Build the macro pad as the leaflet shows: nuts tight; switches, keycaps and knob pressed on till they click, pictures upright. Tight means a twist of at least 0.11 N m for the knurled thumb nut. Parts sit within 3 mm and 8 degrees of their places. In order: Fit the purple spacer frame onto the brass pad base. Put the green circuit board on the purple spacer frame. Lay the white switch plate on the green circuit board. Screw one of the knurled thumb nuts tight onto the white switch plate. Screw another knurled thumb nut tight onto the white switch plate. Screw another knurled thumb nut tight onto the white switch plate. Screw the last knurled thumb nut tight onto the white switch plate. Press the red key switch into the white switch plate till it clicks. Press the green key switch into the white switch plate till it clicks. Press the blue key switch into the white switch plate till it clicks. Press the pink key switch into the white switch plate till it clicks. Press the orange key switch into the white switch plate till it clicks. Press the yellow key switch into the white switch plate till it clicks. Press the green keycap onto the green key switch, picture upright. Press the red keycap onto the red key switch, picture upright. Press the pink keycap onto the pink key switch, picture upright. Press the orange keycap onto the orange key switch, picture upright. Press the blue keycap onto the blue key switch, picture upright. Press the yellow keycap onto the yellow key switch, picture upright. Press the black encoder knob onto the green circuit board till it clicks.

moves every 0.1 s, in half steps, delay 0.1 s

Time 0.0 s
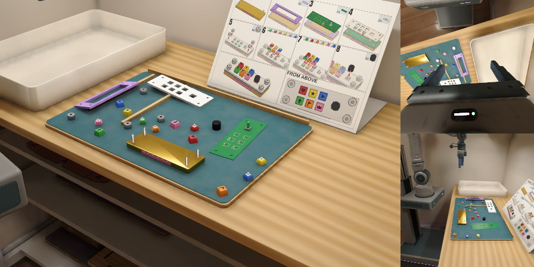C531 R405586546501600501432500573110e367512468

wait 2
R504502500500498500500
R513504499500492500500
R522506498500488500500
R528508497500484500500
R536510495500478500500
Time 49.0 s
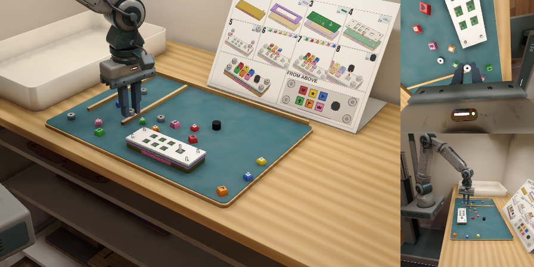C531 R460645518500600500429500430017e396540481

R533498462500402500500
R525502471500426500500
R515506482500454500500
R507506491500476500500
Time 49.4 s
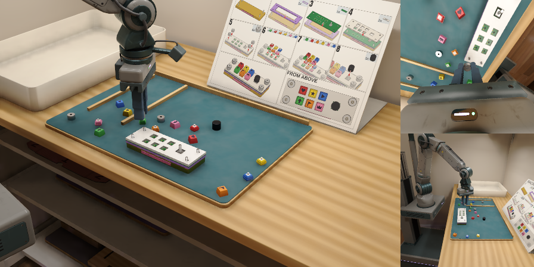C531 R467643510500600500487500401017e398541478

R502506496500486500500
R503504498500492500500
R501502497
hold
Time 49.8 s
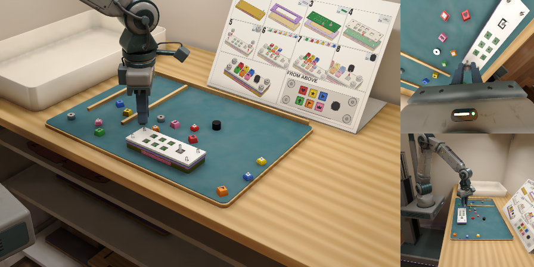C531 R468644509500600500500500400017e399541478

hold
hold
R501504502
R499508503
R500512500
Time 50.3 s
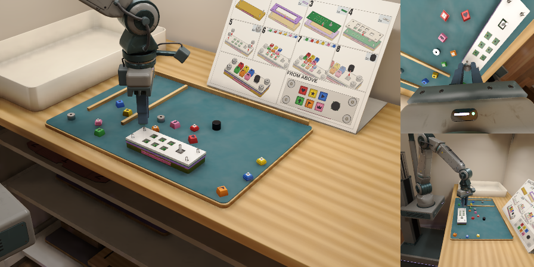C531 R468645509500600500500500400017e399541478

R500512500
R500514500
R500514500
R500514500
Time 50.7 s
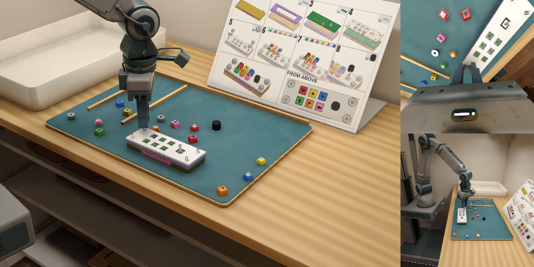C531 R468647509500600500500500400017e400542478

R500514500
hold
hold
hold
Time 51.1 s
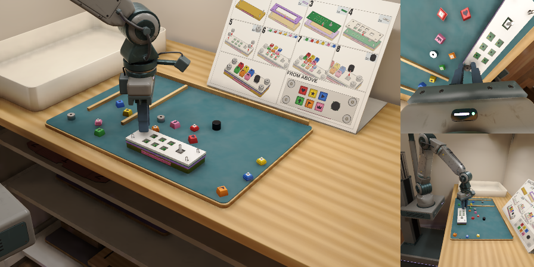C531 R468649509500600500500500400017e402542478

R498502501500546500500
R500502500500594500500
R500502500498620501500
R500502500498622501500
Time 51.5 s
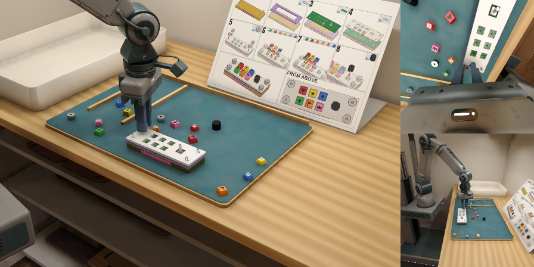C531 R468649509500600500461500408017e401542479

R500502500500622500500
R500502500500622500500
R500502500500622500500
R500502500498622501500
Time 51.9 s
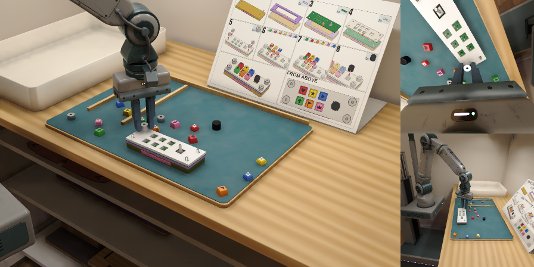C531 R468649509500600500405500469017e401542481

R500502500498622501500
R500502500498622501500
R500502500499622498500
R500502500499622498500
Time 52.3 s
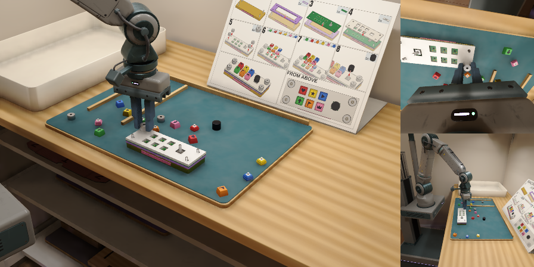C531 R468649509500600500414500551017e400542483

R500502500500622500500
R502502499500622500500
R502502499498622501500
R502502499498622501500
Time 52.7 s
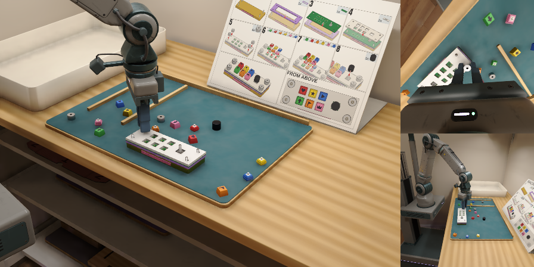C531 R468649509500600500482500598017e399542485

R501502497500620500500
R501502497499620498500
R501502497497622499500
R501502497497622499500
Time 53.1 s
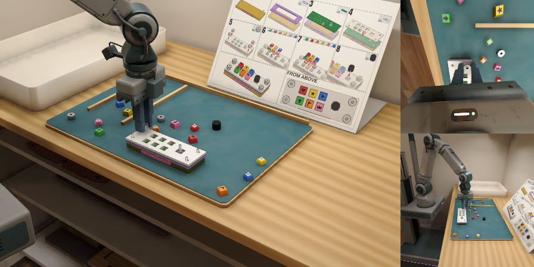C531 R468649509500600500561500579017e398542487

R499502498500622500500
R499502498500622500500
R499502498498622501500
R499500498497620499500
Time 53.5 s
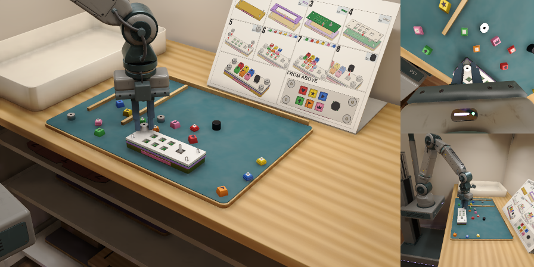C531 R468650509500600501600500505017e397542490

R499500498497620499500
R499500498500614500500
R499500498500574500500
R499500498500530500500
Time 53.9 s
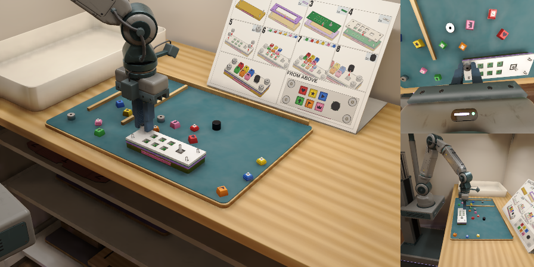C531 R468650509500600501573500432017e396543493

R499500498498506501500
hold
hold
R499500498500452500510
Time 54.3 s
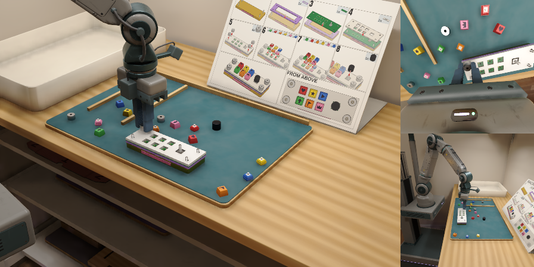C531 R468650509500600500569500427017e396543494

R499500498500404500507
R499500498500378500500
R500500500501376502500
R500500500501376502500
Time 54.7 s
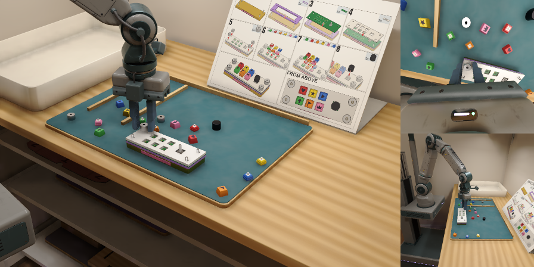C531 R468650509500600500598500483024e396542492

R502500499500376500500
R500500500500378500500
R500500500501378502500
R500500500501378502500
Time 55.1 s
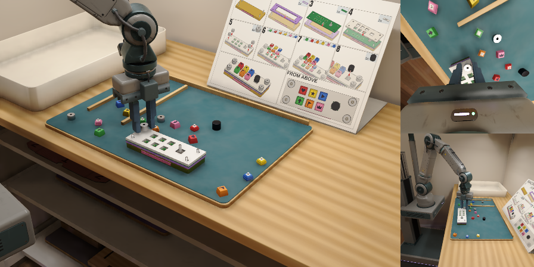C531 R468650509500600500577500564024e397542489

R500500500501376502500
R500500500500376500500
R502500499500378500500
R500500500503378501500
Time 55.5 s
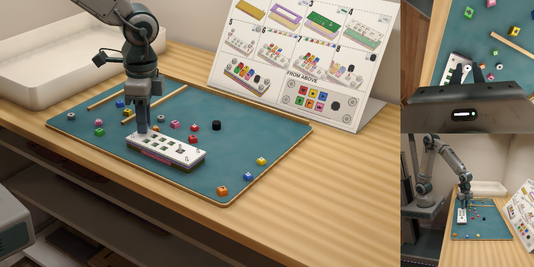C531 R468650509500600500502500600024e399542487

R500500500501378502500
R500500500500376500500
R501500502500376500500
R500500500501378502500
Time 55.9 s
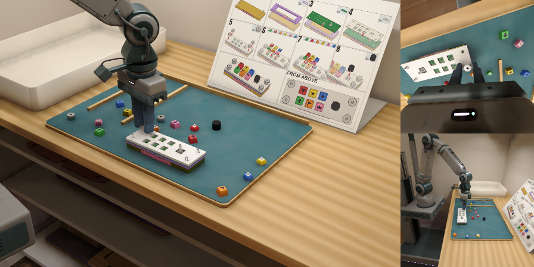C531 R468650509500600500425500566024e399542484

R500500500501378502500
R500500500502378499500
R500500500502378499500
R500500500500378500500
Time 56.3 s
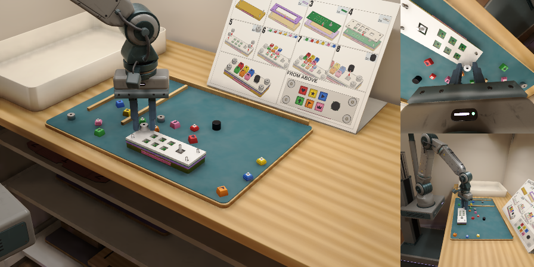C531 R468650509500600500401500487024e400542482

R500500500500376500500
R500500500501376502500
R499500498501378502500
R500500500502378499500
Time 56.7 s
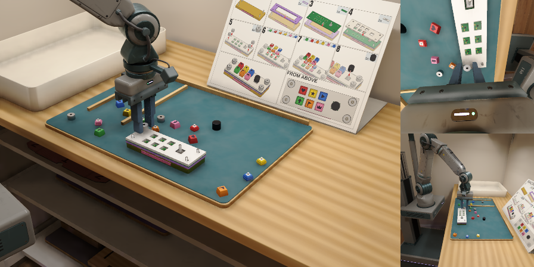C531 R468650509500600500446500416024e401542480

R500500500502384499500
R500500500500424500500
hold
R500500500500496500500
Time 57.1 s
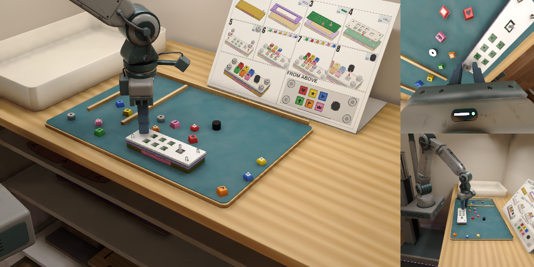C531 R468650509500600500508500400024e402542478

hold
R500500500500508500490
R500500500500550500500
R500500500500596500500
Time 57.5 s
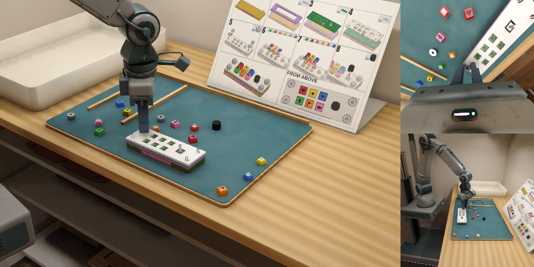C531 R468650509500600500504500400017e402542478

R500500500500622500500
R500500500500626500496
R500500500500626500500
R500500500498628501500
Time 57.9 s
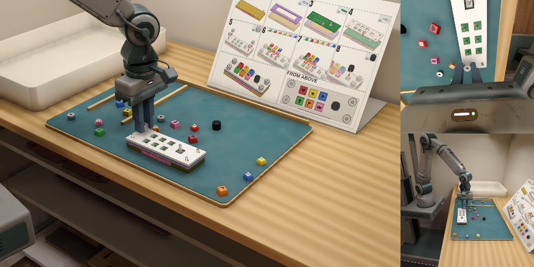C531 R468650509500600501429500430017e401542480

R500500500498628501500
R500500500498628501500
R500500500497628499500
R500500500498628501500
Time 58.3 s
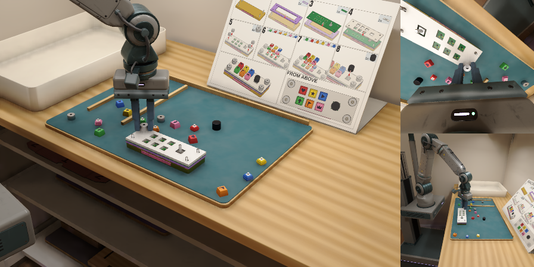C531 R468650509500600500401500512017e400542482

R500500500500626500500
R500500500500626500500
R500500500500628500500
R500500500498628501500
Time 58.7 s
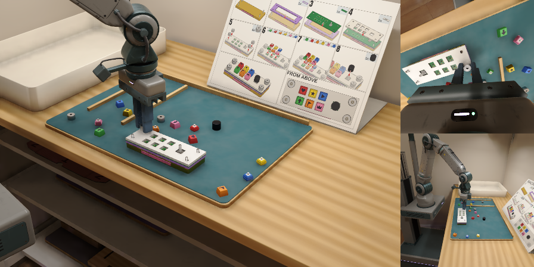C531 R468650509500600500447500585017e399542485

R500500500497628499500
R500500500497628499500
R500500500499628498500
R500500500500626500500
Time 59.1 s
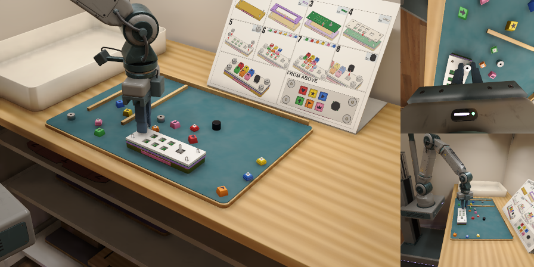C531 R468650509500600500533500594017e398542487

R500500500500626500500
R500500500500628500500
R500500500499628498500
R499500498497628499500
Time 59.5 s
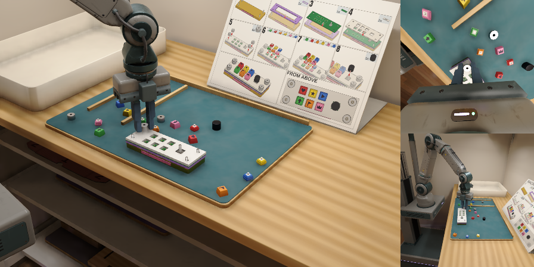C531 R468650509500600501594500533017e398542490

R499500498500626500500
R499500498500626500500
R499498498500628500500e498502508
R499498498498620501500
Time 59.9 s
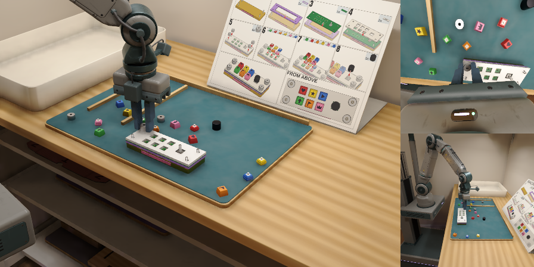C531 R468650509500600501585500448017e396543492

R499498498498578501500
R500498500498532501500
hold
hold
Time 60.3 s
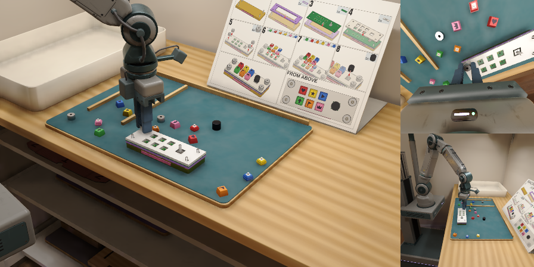C531 R468650509500600500553500415017e396543494

hold
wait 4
R499496498500450500510
R499496498502402499507
R499498498502376499500
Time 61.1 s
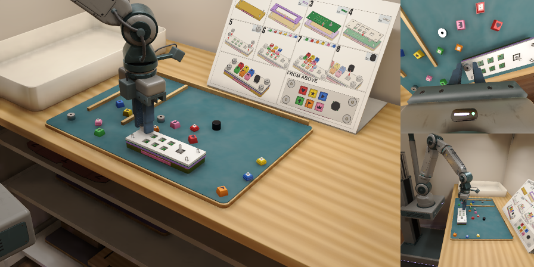C531 R468650509500600500570500429027e396543494

R500502500500374500500
R501500502500372500500
R502498499500372500500
R500500500500372500500
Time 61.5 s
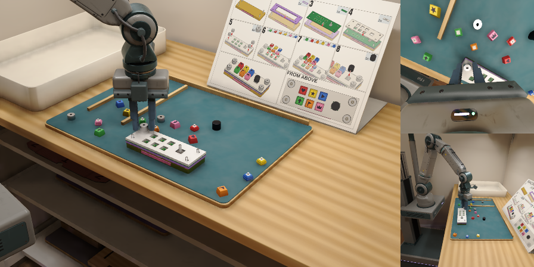C531 R468650509500600500600499509024e397542490

R500500500501372502500
R500500500501372502500
R500500500500374500500
R500500500500374500500
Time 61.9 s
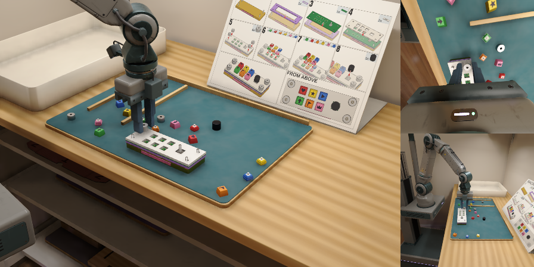C531 R468649509500600500555500584024e398542487

R500500500500372500500
R500500500501372502500
R500500500501374502500
R500500500500374500500
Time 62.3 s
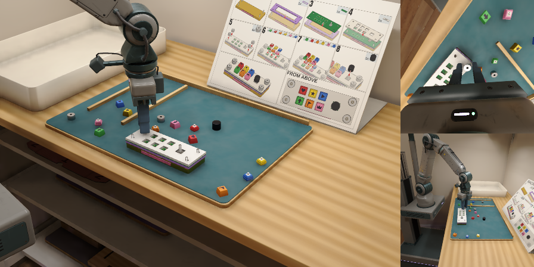C531 R468650509500600500469500595024e399542485

R500500500500372500500
R498500501500372500500
R500500500500372500500
R500500500501374502500
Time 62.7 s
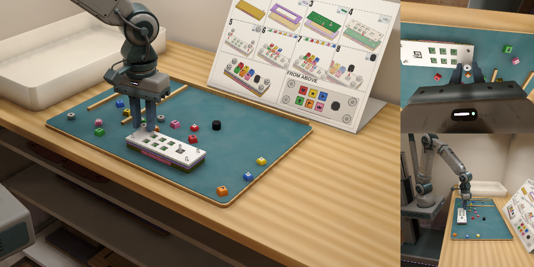C531 R468650509500600500407500536024e400542483

R500500500501374502500
R502500499502372499500
R499500498502372499500
R499500498500374500500
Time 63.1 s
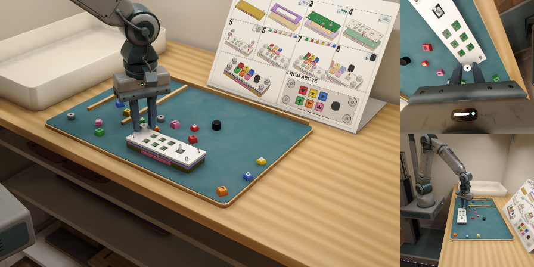C531 R468650509500600500414500450024e401542481

R500500500500374500500
R501500502500372500500
R500500500501380502500
R500500500501422502500
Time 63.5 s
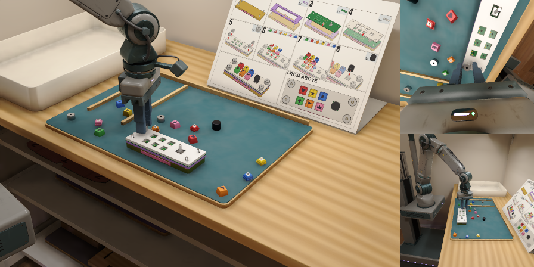C531 R468650509500600500484500401024e401542479

R500500500502468499500
hold
R500500500500500500500
hold
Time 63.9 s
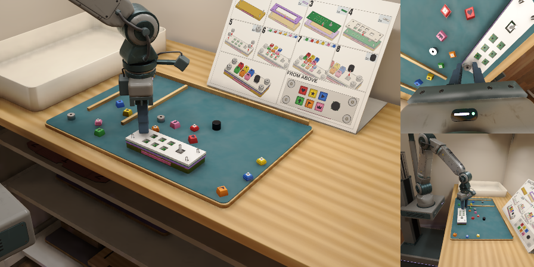C531 R468650509501600500508500400024e402542478

hold
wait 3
R500502500
hold
hold
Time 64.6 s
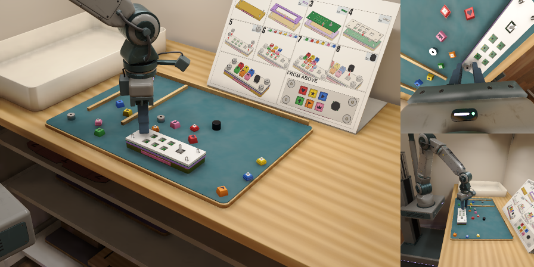C531 R468650509500600500508500400024e402542478

hold
R500500500500550500490
R500500500500600500500
R500500500500626500500
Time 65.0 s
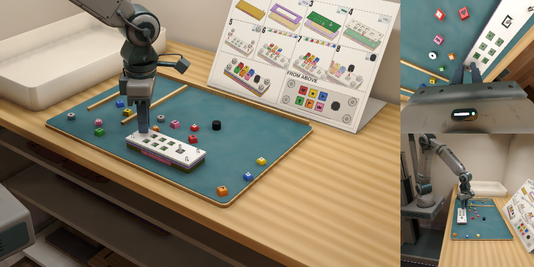C531 R468650509500600500486500401017e402542478

R500500500498626501500
R500500500498628501496
R500500500497628499500
R500500500499628498500
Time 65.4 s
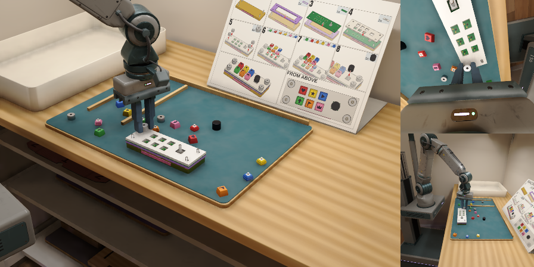C531 R468650509500600500414500448017e401542481

R500500500500626500500
R500500500500628500500
R500500500498628501500
R500500500498628501500
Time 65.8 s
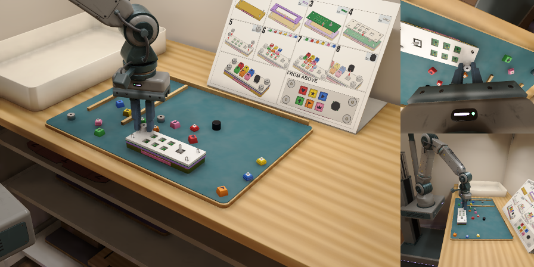C531 R468650509500600500406500534017e400542483

R500500500500626500500
R500500500499626498500
R500500500499628498500
R500500500500628500500
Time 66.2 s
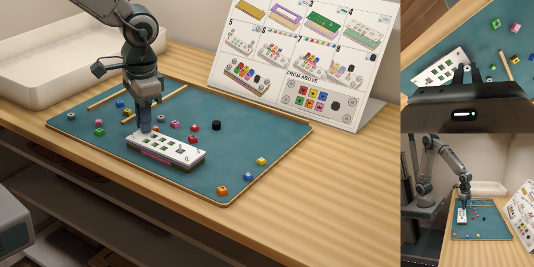C531 R468650509500600500467500594017e399542485

R500498500500628500500
R500498500500628500500
R500498500500628500500
R500498500498628501500
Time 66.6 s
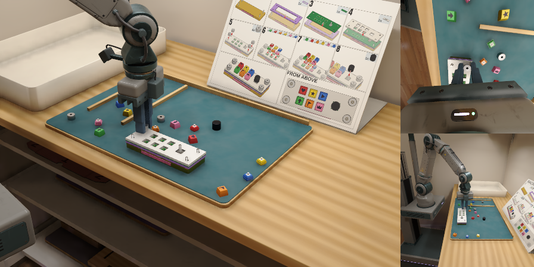C531 R468650509500600500553499584017e398542487

R500498500498628501500
R500498500499626498500
R500498500499626498500
R499498498499628498500
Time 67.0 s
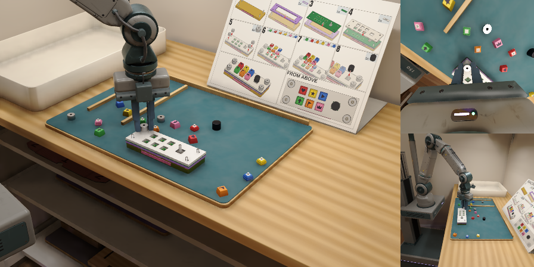C531 R468650509500600500599500512017e397542490

R499498498500628500500
R499498498500628500500
R499498498500618500500
R500498500498578501500
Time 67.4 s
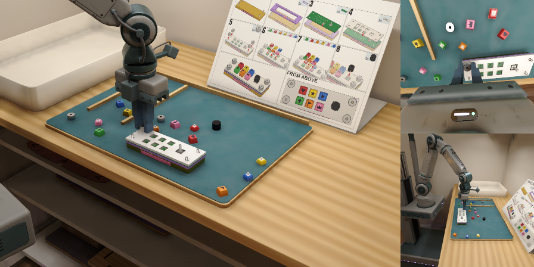C531 R468650509500600501571500430017e396543493

R500498500498532501500
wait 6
R500496500
hold
hold
R500496500500450500510
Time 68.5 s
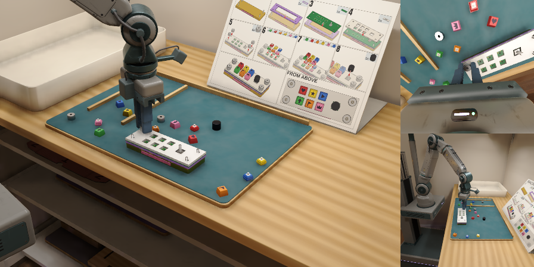C531 R468650509500600500553500415017e396543495

R500496500502402499507
R499498498502376499500
R499502498500374500500
R500500500500372500500
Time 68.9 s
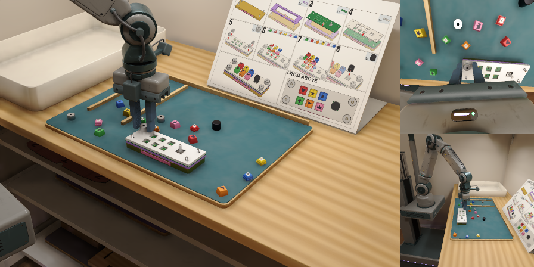C531 R468650509501600500594500465024e396542492

R500500500501372502500
R500500500501372502500
R500500500500372500500
R500500500500372500500
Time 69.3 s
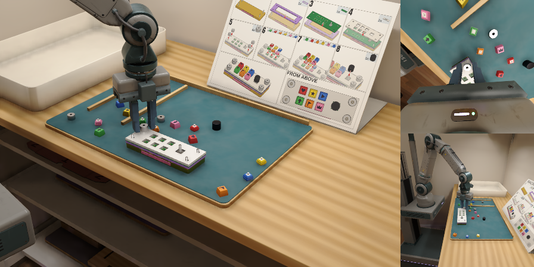C531 R468650509500600500586500551024e397542489

R500500500500374500500
R501500502501374502500
R500500500500372500500
R499500498500372500500
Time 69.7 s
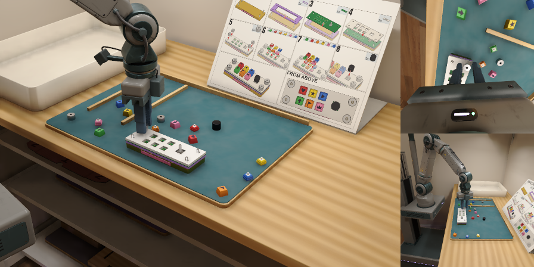C531 R468650509500600500514500599024e398542487

R500500500500372500500
R500500500501374502500
R500500500501374502500
R500500500500372500500
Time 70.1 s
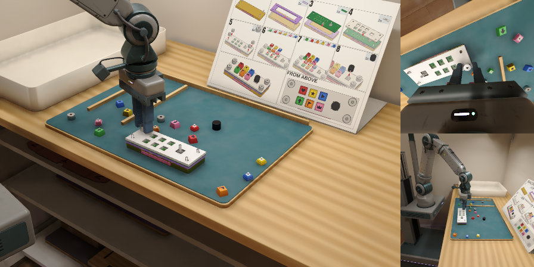C531 R468650509500600500432500573024e399542485

R500500500500372500500
R500500500500372500500
R500500500501374502500
R500500500503374501500
